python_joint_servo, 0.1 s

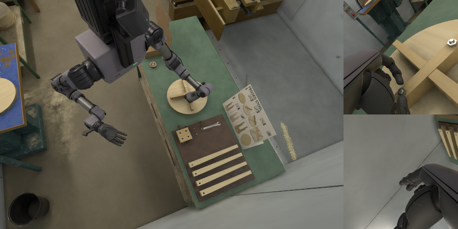R joints -50 15 135 0 25 -172, 310 -285 1374, 53 17 83, 81 18 -56, 96, tips 15 -12 123, 26 105 124, 5 106 125, -16 106 122, -40 102 103. L joints 5 22 71 48 -104 -136, 294 387 926, 0 0 -100, 63 77 0, 10, tips 16 -30 108, 22 -64 110, 5 -45 63, -12 -42 56, -28 -40 51. Torso joints 738. Base. Camera 717 -311 2409, -26 31 -92, 67 74 5
right.servo_j([-0.871, 0.267, 2.351, 0.002, 0.443, -3.008])
right.gripper.move(0.096)
right.move_thumb(0.015, -0.012, 0.123)
right.move_index(0.026, 0.105, 0.124)
right.move_middle(0.005, 0.106, 0.125)
right.move_ring(-0.016, 0.106, 0.122)
right.move_little(-0.040, 0.102, 0.103)
left.servo_j([0.079, 0.388, 1.232, 0.836, -1.816, -2.382])
left.gripper.move(0.010)
left.move_thumb(0.016, -0.030, 0.108)
left.move_index(0.022, -0.064, 0.110)
left.move_middle(0.005, -0.045, 0.063)
left.move_ring(-0.012, -0.042, 0.056)
left.move_little(-0.028, -0.040, 0.051)
torso.move(0.738)
base.move(0.000, 0.000, 0.000)

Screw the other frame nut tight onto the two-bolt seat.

right.servo_j([-0.872, 0.266, 2.351, 0.003, 0.443, -3.009])
left.servo_j([-0.028, 0.493, 1.323, 1.103, -1.597, -2.027])
left.gripper.move(0.009)
left.move_index(0.022, -0.065, 0.110)
left.move_middle(0.005, -0.044, 0.068)
left.move_ring(-0.012, -0.041, 0.060)
left.move_little(-0.028, -0.039, 0.054)
